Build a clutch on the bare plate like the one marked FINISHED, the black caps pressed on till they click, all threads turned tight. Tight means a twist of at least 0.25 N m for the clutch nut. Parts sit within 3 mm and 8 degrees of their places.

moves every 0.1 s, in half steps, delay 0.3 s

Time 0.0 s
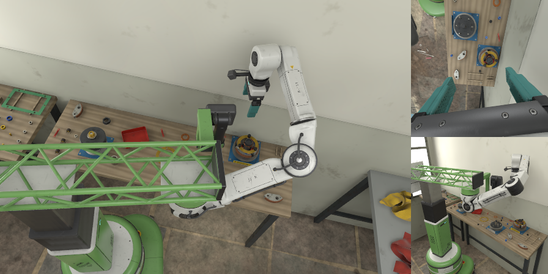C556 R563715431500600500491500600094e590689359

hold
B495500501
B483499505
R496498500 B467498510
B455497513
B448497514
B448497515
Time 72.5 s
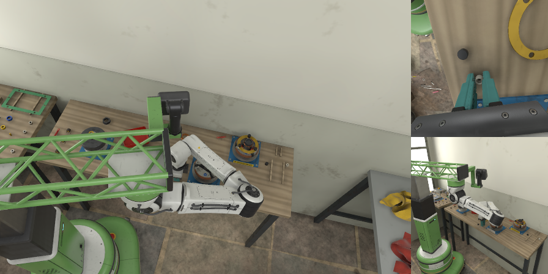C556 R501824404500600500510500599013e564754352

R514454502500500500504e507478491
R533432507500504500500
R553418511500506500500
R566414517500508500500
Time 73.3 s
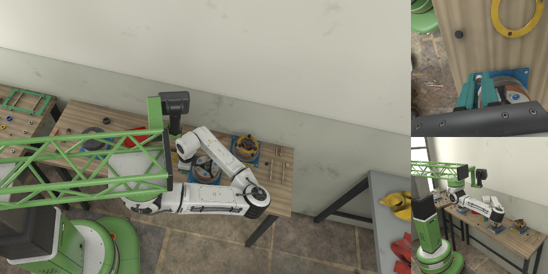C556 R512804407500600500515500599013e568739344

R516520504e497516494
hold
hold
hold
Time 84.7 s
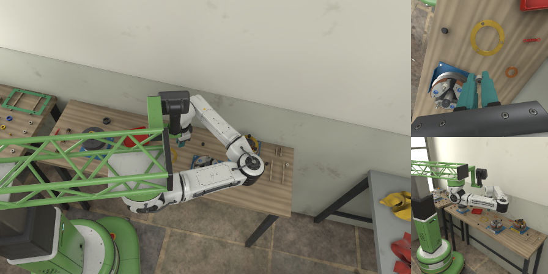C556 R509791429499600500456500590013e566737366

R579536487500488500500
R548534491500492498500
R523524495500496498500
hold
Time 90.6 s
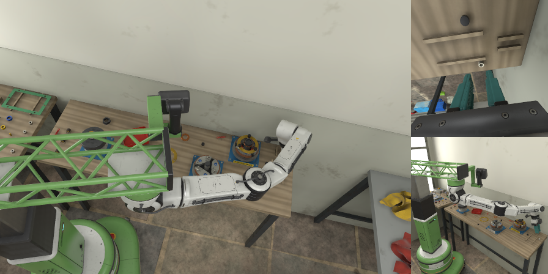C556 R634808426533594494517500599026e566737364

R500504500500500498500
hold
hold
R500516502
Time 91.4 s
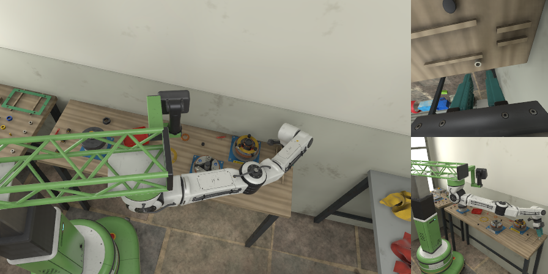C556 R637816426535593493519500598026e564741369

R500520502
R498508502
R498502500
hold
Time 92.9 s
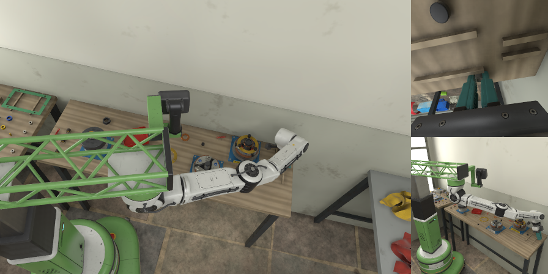C556 R637823427536593493519500598012e563744371

R430450482500506500500e523478422
R404454476500508502500
R387456474500510502500
R375464472500510502500
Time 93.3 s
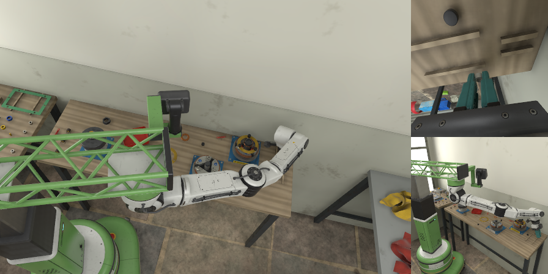C556 R631815425536593493521499598012e567740359

R373466470498510502500
R371470470498510502500e502484458
R371472472500512502500e500490470
R371476472500512502500e499498476
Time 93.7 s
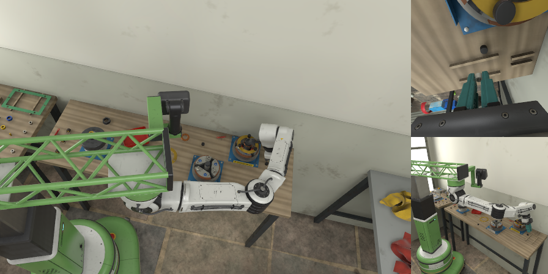C556 R604806419536593490528499596012e569734345

R371478472500512502500
R369482469500510502500
R369486471498510502500e502488514
R375490472498510502500e504468529
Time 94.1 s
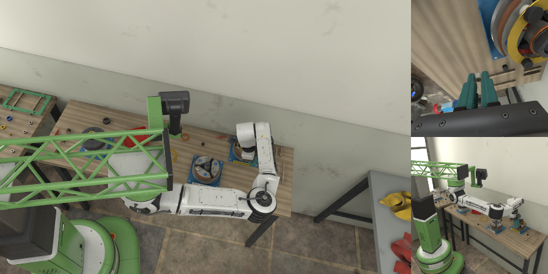C556 R580801414535593488534499594012e569733339

R384496476500510500500e505458539
R408506479500508502500e501480536
R439514487500506502500e498504530
R467514493
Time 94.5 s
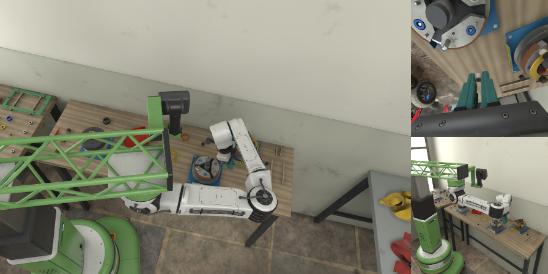C556 R554799408534593486541499591012e569727343

R486508498
hold
R500500502
hold
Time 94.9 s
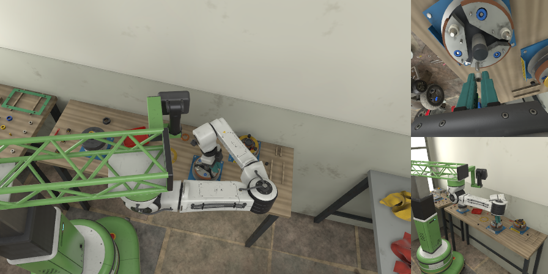C556 R543801405533593485544499590012e569728347

hold
R500502502
R502504502
R500508502
R500510500
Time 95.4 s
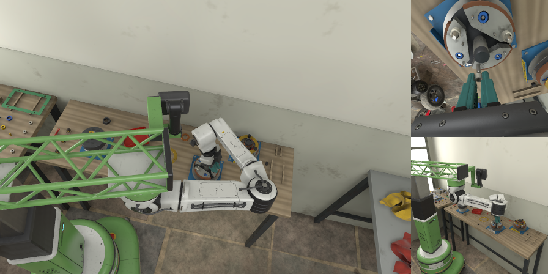C556 R543801405533593485544499590012e569728347

R500510500
R500510500
R500512500
R500514502500500500500
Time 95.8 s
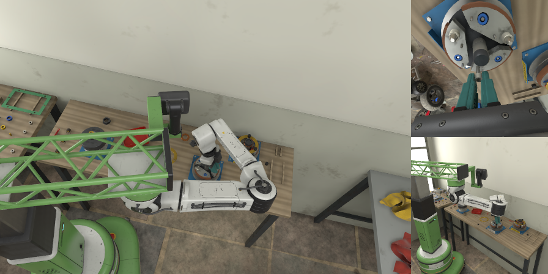C556 R543803405533593484544500590012e569729348

R500512502
R500512502
R500512502
R500512502
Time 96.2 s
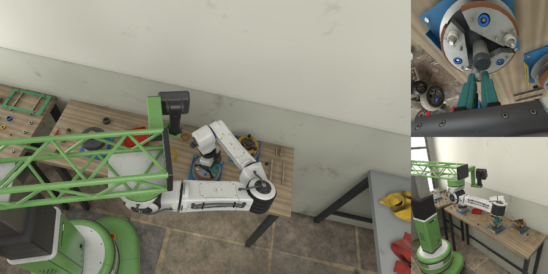C556 R543806405533593484544500590012e569731348

R500508502
R500504502
hold
hold
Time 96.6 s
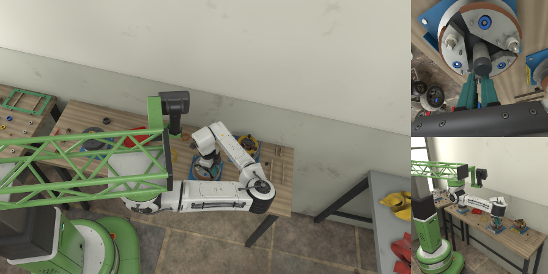C556 R543808405533593484544500590012e569732348

R500500500500500500500
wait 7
R500500500500500500540
R500500500500500500540
R500500502500500500540
R500500502500500500540
R500500502502500500540
R501500508502500500535
R500500502500500500500
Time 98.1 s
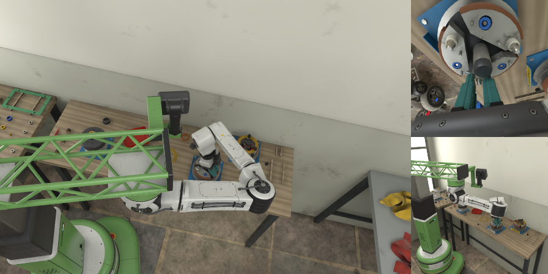C556 R543808404533593483544501590025e569732348

R500500500
hold
hold
hold
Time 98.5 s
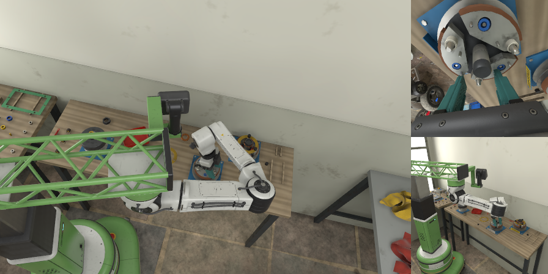C556 R543808406533593484544500590060e569732349

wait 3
R500496500
R498480500
R490458503
R464434509501498504500e503444523
R435422519503498506500
R403428527505498509500
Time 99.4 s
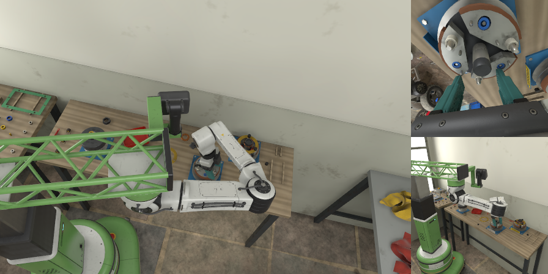C556 R542804406533593484544500590060e569730349

R385444530506496513500e484452587
R376458533506496513500e480454598
R372466534504496513500
R368474534504496515500
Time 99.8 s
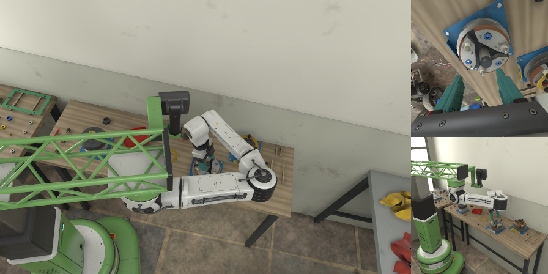C556 R524790411527596488542500591060e568719362

R368478536506496515500
R368484536506496515500
R368488536506496515500
R368492534506496515500
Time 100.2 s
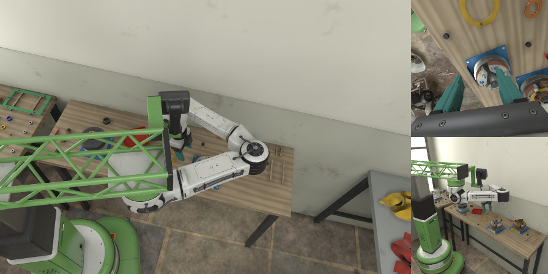C556 R497783418518598492539500592060e560718385

R368494536506496515500
R368496536506496515500e416520591
R368498536506496515500
R368502536506496515500e403588575
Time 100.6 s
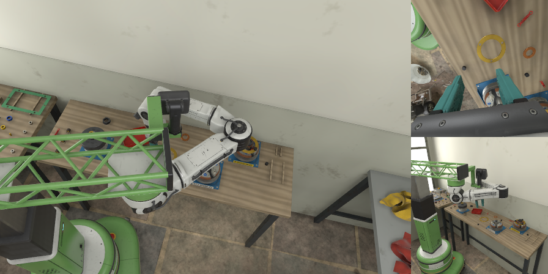C556 R473782424509599496537500593060e545720407

R368502536506496515500e398590566
R500498500502500500500
R498498502
hold
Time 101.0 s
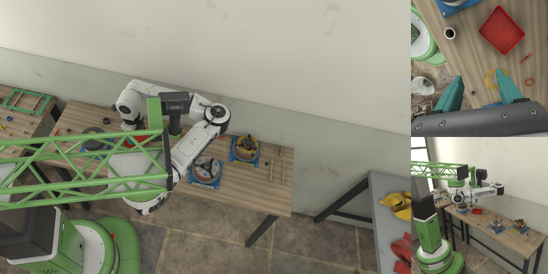C556 R454781430502600499536500593060e534723418

R500498500500498500500
hold
Re500504500
hold
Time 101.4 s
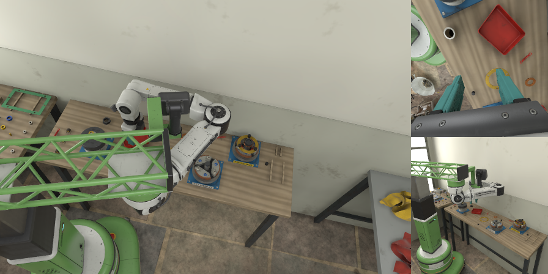C556 R454781430502600499536500593060e534723418

Re496554501
Re492582501
Re492580499
Re486560500
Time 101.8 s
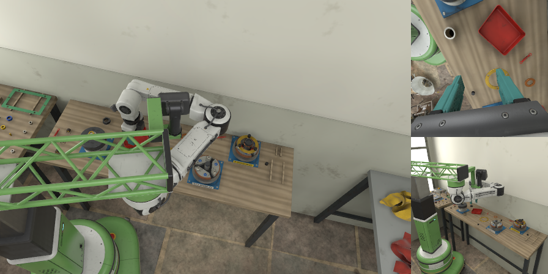C556 R454781430502600499535500594060e534727418

hold
hold
hold
R479498503502500502500e486482512
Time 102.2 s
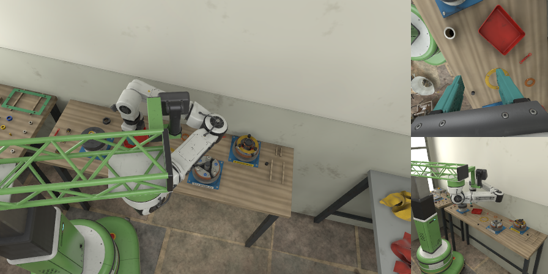C556 R453781430502600499535500594060e532741418

R456496510501498504500e476462525
R427498520503496508500e452462538
R406506525503498510500
R393512527505498511500
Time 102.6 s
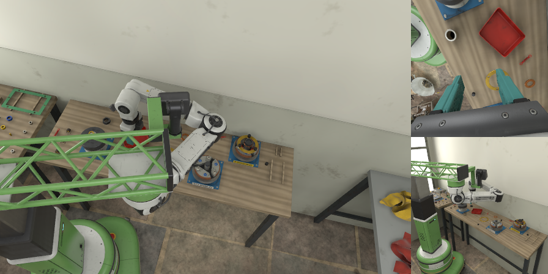C556 R449781431501600500535500594060e529737420

R391516529504496513500
R391518529504496513500
R391520529504496513500
R391522527504496513500
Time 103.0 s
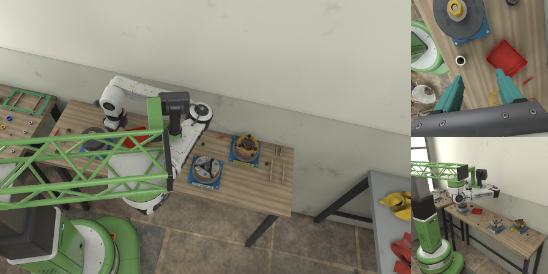C556 R426784437492600502532500595060e514736429

R393522527504496513500
R393524529506496513500
R393526529506498513500e422526509
R393528527504498513500
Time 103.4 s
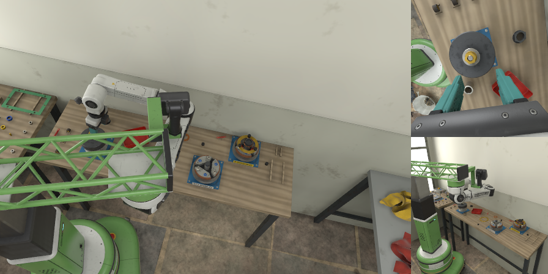C556 R406788442485599504530501595060e497739435

R393528527504496513500
R393532527504496513500
R395534528504496513500
R397538528504496513500
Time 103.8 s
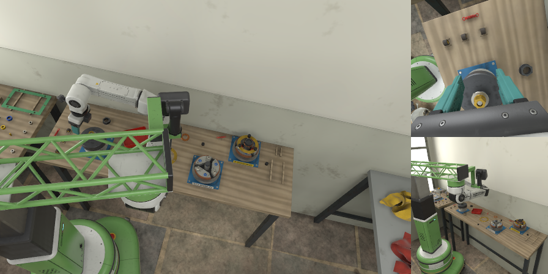C556 R383793448477597507528500596060e479743436

R401542527504498513500
R408548525504498513500
R418554523503498510500
R443550516503498508500
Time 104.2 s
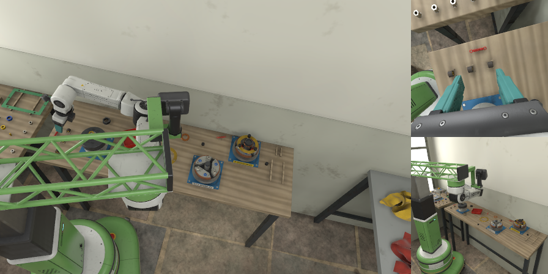C556 R362801454469595508525500597060e462747434

R468542510
R489524505
R496510501
hold
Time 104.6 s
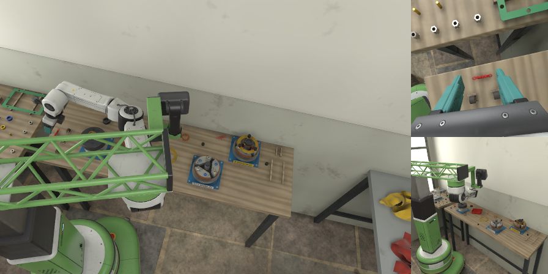C556 R349811457463593509524500597060e451752431

hold
hold
R502516500
R502534500
R502544500
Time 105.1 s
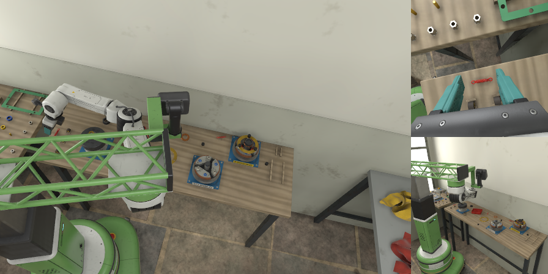C556 R349813457463592509524500597060e450752430

R502540500
R500532500
R500520500
R500508500
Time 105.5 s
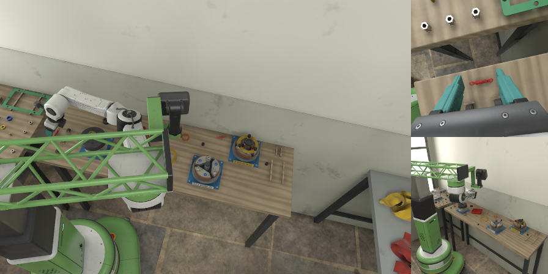C556 R349820458463592509524500597060e450756429

hold
hold
R500500498500500500485
hold
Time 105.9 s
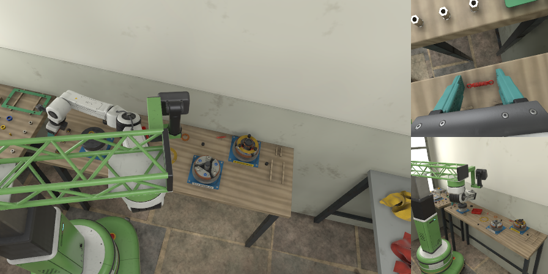C556 R349823458463592509524500597060e449757428

hold
hold
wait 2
R500490500
R502470500500500500495
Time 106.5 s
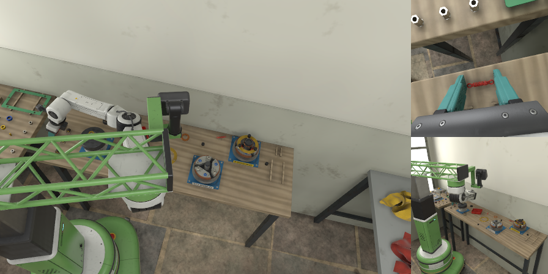C556 R349823457463592509524500597050e449757428

R514442500498504500500
R535416495498508498500
R560408490499512496500e563464527
R581414487499516494500
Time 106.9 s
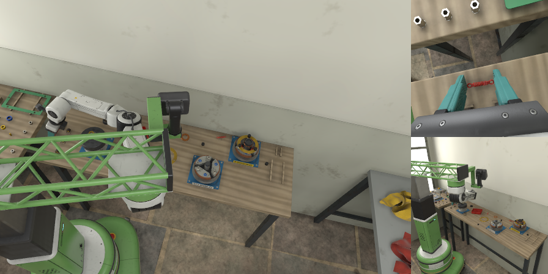C556 R350819457463592509524500597050e451755430

R597428483497520494500
R608438481495522493500
R614450480495524491500
R618456480495524491500
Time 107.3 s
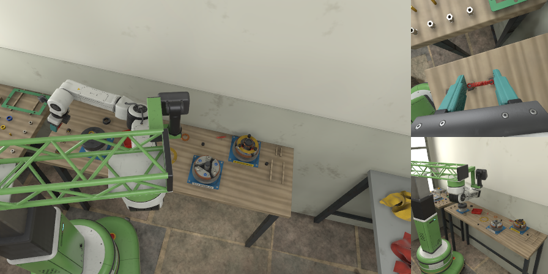C556 R363801455466593512534500594050e467747435

R618462480495524491500
R620466479495524491500
R622472479495524491500e597490483
R624476477493526493500e600496476
